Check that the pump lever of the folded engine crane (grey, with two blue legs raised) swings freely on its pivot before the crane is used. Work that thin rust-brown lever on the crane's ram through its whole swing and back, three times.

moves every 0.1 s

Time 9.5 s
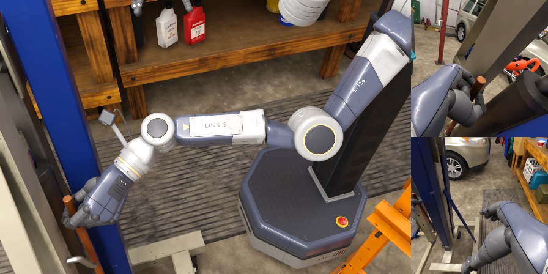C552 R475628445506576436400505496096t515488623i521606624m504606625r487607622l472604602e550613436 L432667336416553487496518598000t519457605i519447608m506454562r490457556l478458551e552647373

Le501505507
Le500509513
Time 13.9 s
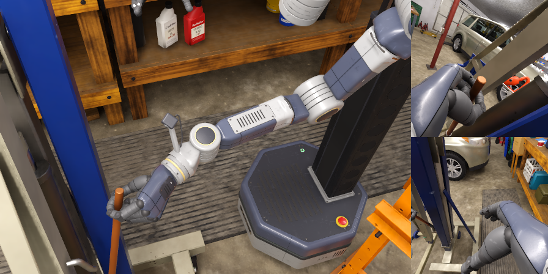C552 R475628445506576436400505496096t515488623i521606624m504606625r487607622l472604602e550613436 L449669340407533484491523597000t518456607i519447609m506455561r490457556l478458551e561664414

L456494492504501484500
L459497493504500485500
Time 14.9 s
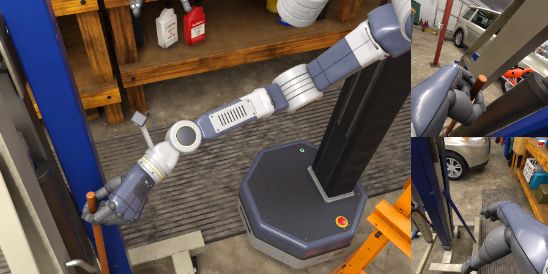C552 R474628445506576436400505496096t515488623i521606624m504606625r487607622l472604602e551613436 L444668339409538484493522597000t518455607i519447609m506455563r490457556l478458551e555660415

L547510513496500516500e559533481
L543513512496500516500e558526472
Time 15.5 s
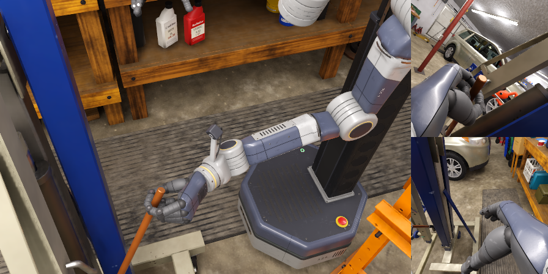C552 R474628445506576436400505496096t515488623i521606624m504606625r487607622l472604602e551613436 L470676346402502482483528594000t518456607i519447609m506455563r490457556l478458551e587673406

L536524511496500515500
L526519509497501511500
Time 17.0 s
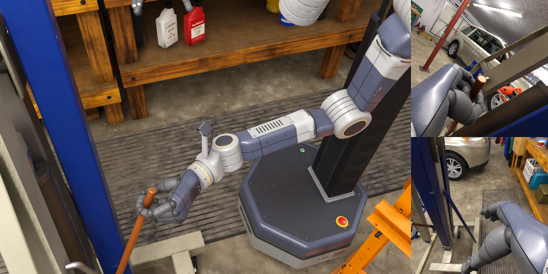C552 R475628445506576436400505496096t515488623i521606624m504606625r487607622l472604602e550613436 L462672343403516482486525596000t518456607i519447609m506455561r490457556l478458551e579671408

L458486491504501484500
L457488491504501484500
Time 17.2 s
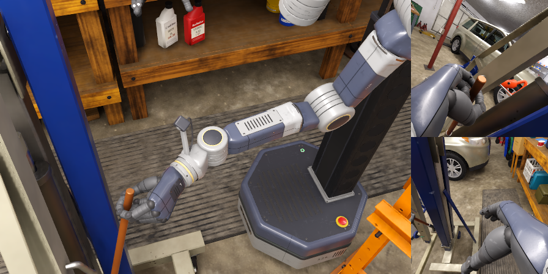C552 R475628445506576436400505496096t515488623i521606624m504606625r487607622l472604602e550613436 L453669340405528483490523597000t518456607i519447609m506455561r490457556l478458551e568668410

L455491491505501484500
L456494492505501484500
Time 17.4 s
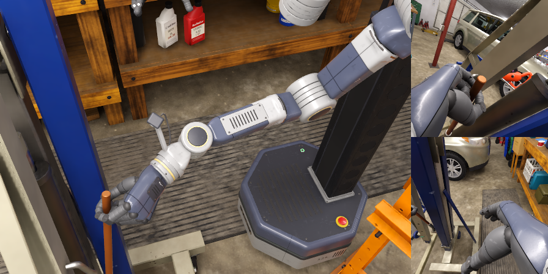C552 R475628445506576436400505496096t515488623i521606624m504606625r487607622l472604602e550613436 L444668338409539485493521598000t518456607i519447609m506455561r490457556l478458551e556661411

L460497493504501485500
L471499496502500489500
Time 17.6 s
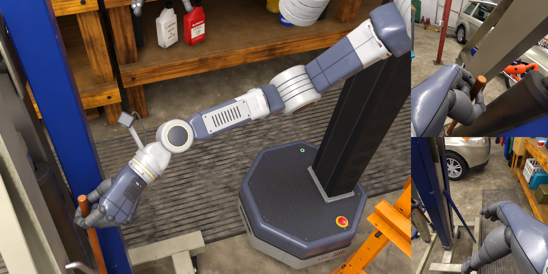C552 R475628445506576436400505496096t515488623i521606624m504606625r487607622l472604602e550613436 L436667335414550487495518598000t518456607i519447609m506455561r490457556l478458551e547653409

L484500500501500494500
L497500503500501499500
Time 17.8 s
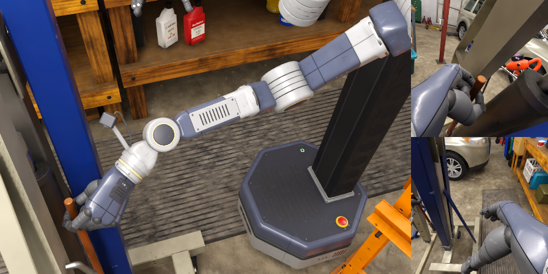C552 R475628445506577436400505496096t515488623i521606624m504606625r487607622l472604602e550613436 L433668334417554487496517598000t518456607i519447609m506454561r490457556l478458551e543650407

L509500505499501504500
L523501508497500509500
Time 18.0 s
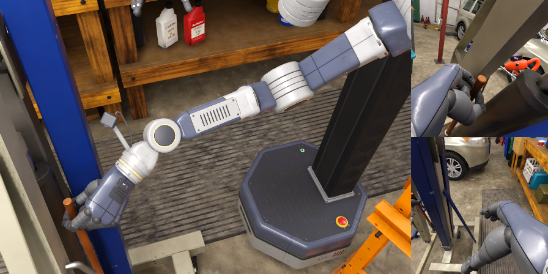C552 R474628445506577436400505496096t515488623i521606624m504606625r487607622l472604602e550613436 L433667335415552488496518598000t518455607i519447609m506455562r490457556l478458551e544651408

L538503512496499513500
L547505514496499515500
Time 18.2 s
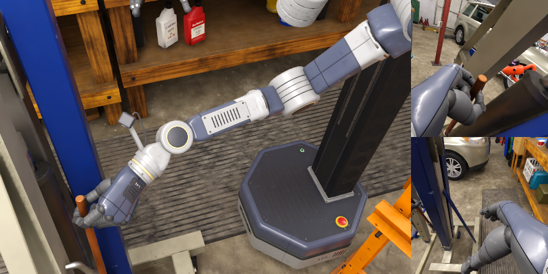C552 R474628445506576436400505496096t515488623i521606624m504606625r487607622l472604602e550613436 L440667337411543486494520598000t518455607i519447609m506455563r490457556l478458551e552658411

L548508514495499516500
L545511513495499516500
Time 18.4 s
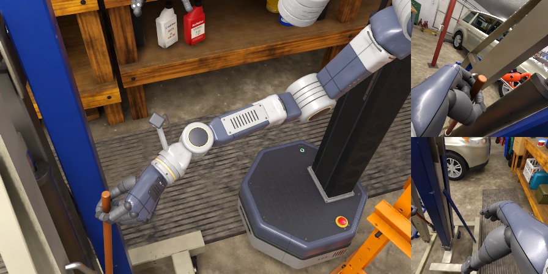C552 R475628445506576436400505496096t515488623i521606624m504606625r487607622l472604602e551613436 L449668339407532484491523597000t518455607i519447610m506455563r490457556l478458551e563665412

L542513512496500516500e552523481
L543516512496500516500e550518477
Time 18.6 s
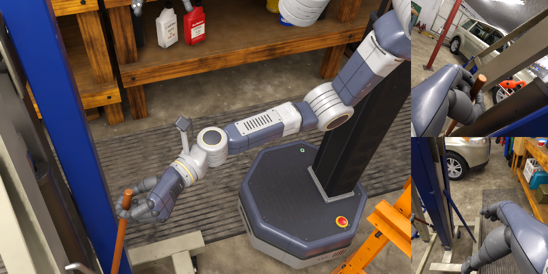C552 R475628445506576436400505496096t515488623i521606624m504606625r487607622l472604602e551613436 L457670342404521483489525596000t518455607i519447610m506455562r490457556l478458551e574670409

L547521513496499518500e546512483
L548525514495499519500
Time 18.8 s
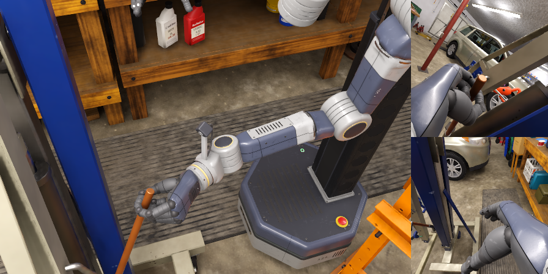C552 R474628445506576436400505496096t515488623i521606624m504606625r487607622l472604602e551613436 L464673343402512482486526595000t518455607i519447609m506455562r490457556l478458551e584673406

L543526513495500518500
L535524511496501515500
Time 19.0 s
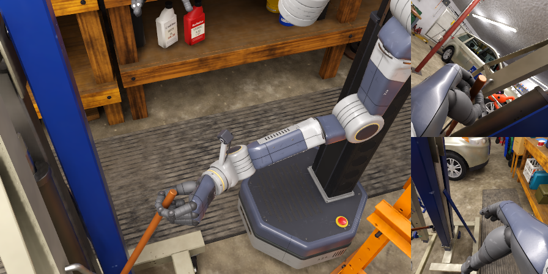C552 R475628445506576436400505496096t515488623i521606624m504606625r487607622l472604602e551613436 L475678347402495482481528594000t518455607i519447610m506455563r490457556l478458551e590674405

L525518508498501510500
L515511506499500506500
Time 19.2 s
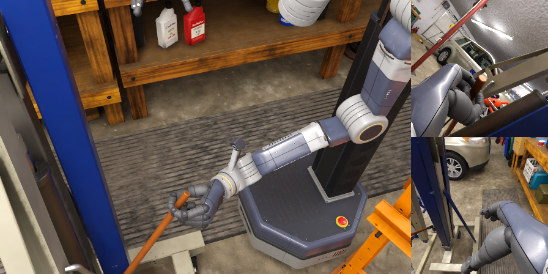C552 R474628445506576436400505496096t515488623i521606624m504606625r487607622l472604602e551613436 L479681348402488483480529594000t518455607i519447610m506455562r490457556l478458551e591674405

L505503504500500501500
L495496501501500496500
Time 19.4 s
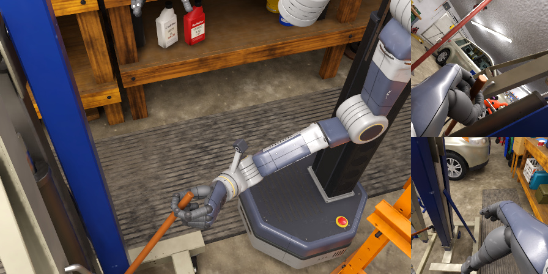C552 R474628445506576436400505496096t515488623i521606624m504606625r487607622l472604602e550613436 L480682348403486482479528594000t518455607i519447609m506455562r490457556l478458551e592674405

L483486497503500491500
L470477494504500487500
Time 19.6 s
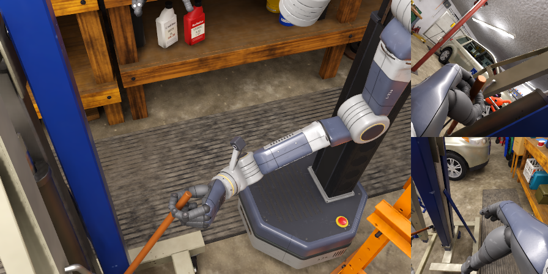C552 R475628445506576436400505496096t515488623i521606624m504606625r487607622l472604602e550613436 L478680347402493482481527594000t518456607i519447609m506455561r490457556l478458551e591674405

L461474491504500484500
L457476490504500482500
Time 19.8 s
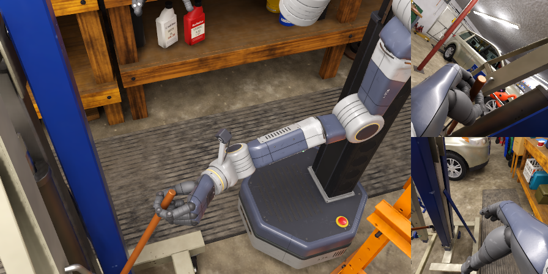C552 R475628445506576436400505496096t515488623i521606624m504606625r487607622l472604602e550613436 L470675345402504482483526595000t518456607i519447609m506455561r490457556l478458551e587673405

L457479490504501483500
L457483491505501484500e454486501
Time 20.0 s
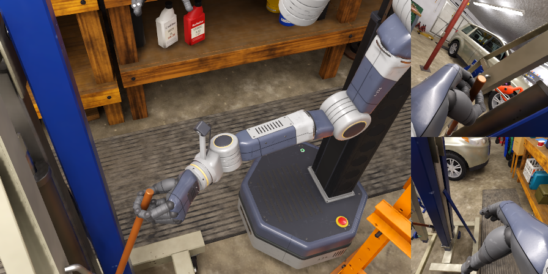C552 R475628445506576436400505496096t515488623i521606624m504606625r487607622l472604602e550613436 L461671342403517482487525596000t518456607i519447609m506455561r490457556l478458551e578671406

L456486490505501483500
L453489490505501482500
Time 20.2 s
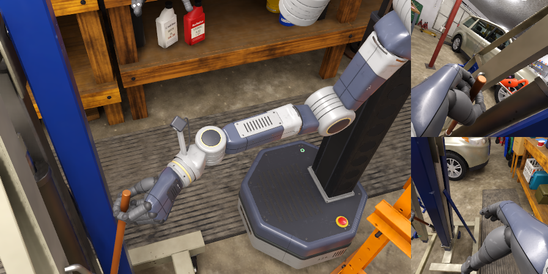C552 R475628445506576436400505496096t515488623i521606624m504606625r487607622l472604602e550613436 L452669339406530484490522597000t518456607i519447609m506455561r490457556l478458551e568668407

L453492491504501483500
L456496492504501484500
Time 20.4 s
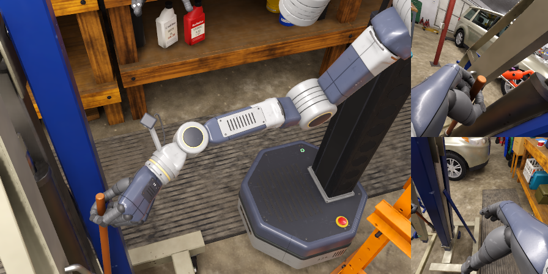C552 R475628445506576436400505496096t515488623i521606624m504606625r487607622l472604602e550613436 L442667337410542485493520598000t518456607i519447609m506455561r490457556l478458551e556661406

L466498494503501487500
L477500497502500491500
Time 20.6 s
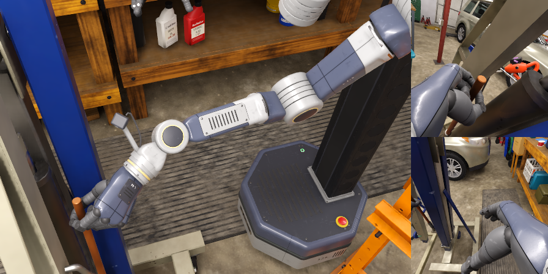C552 R475628445506576436400505496096t515488623i521606624m504606625r487607622l472604602e550613436 L435667334415551487496517598000t518456607i519447609m506455561r490457556l478458551e547654404

L488500501501500495500
L495500503
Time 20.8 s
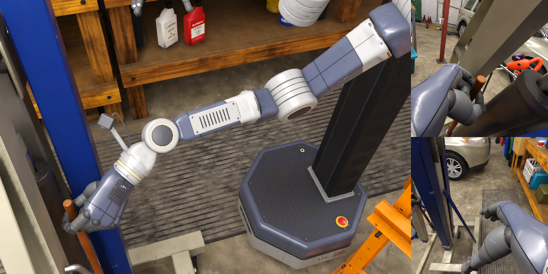C552 R475628445506576436400505496096t515488623i521606624m504606625r487607622l472604602e550613436 L433667334417554487496516599000t518456607i519447609m506454561r490457556l478458551e545651403

hold
hold
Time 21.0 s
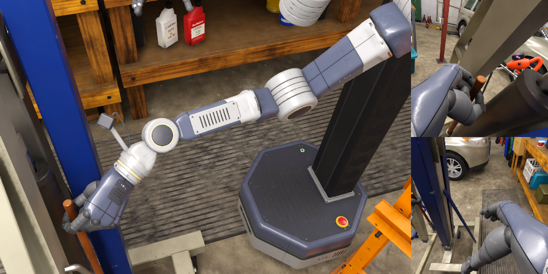C552 R475628445506576436400505496096t515488623i521606624m504606625r487607622l472604602e550613436 L433667334417554488496516599000t518456607i519447609m506454561r490457556l478458551e544651402

L498499503t502482487
L499499503t502486489i503513489m500500502r500501501l500500501
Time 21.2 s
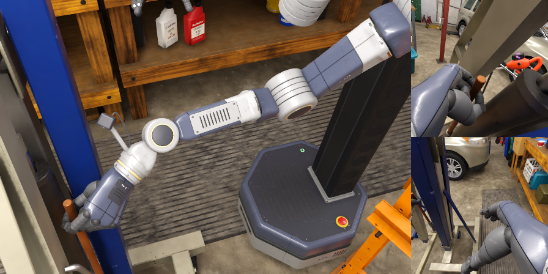C552 R475628445506576436400505496096t515488623i521606624m504606625r487607622l472604602e550613436 L433667334417554488496516599000t518456607i519447609m506455561r490457556l478458551e545651403

L501498503499500501500t500501497i500499496m500502507r500500503l501501503
L502497502t499516500i499486498m500502511r500502505l501502507
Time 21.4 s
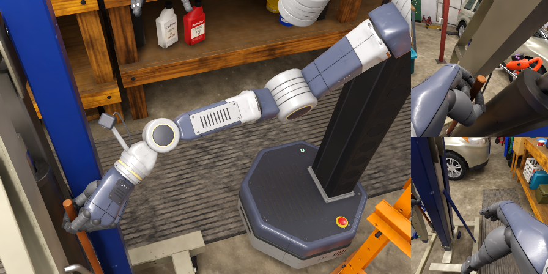C552 R474628445506576436400505496096t515488623i521606624m504606625r487607622l472604602e550613436 L433667334417554487496516599000t518456607i519446609m506455562r490458557l478459552e545652403

L503497502t498521500i498484499m500501508r500502508l500502504
L504497501500500501500t498520500i498485498m500500508l500501502
